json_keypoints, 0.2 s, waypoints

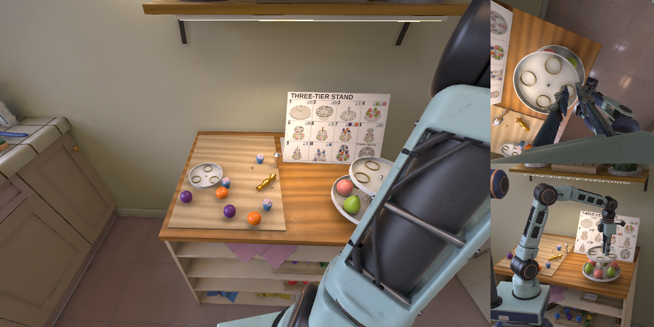R 308 -384 218, 3 1 -100, -91 -42 -3, 20. Base. Camera 2 122 620, 73 -11 -67, -15 -99 0
{"arm": {"points": [304.9, -384.7, 337.7, 326.3, -375.2, 218.3, 290.0, -392.0, 217.2]}, "base": [0.0, 0.0, 0.000]}

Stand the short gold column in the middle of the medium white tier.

{"arm": {"points": [335.2, -346.5, 340.9, 355.3, -334.8, 221.5, 322.8, -358.1, 220.4]}}
